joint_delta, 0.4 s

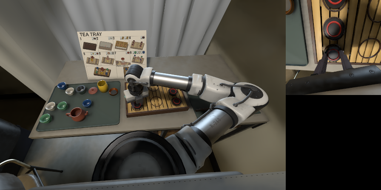R joints 67 91 -94 137 -93 86 -128, 568 6 64, 1 0 -100, 31 -95 0, 37. Torso joints 626. Base. Camera 242 -5 607, 58 -4 -82, -6 -100 0

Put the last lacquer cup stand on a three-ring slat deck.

R499497490499491496500515 B500500500
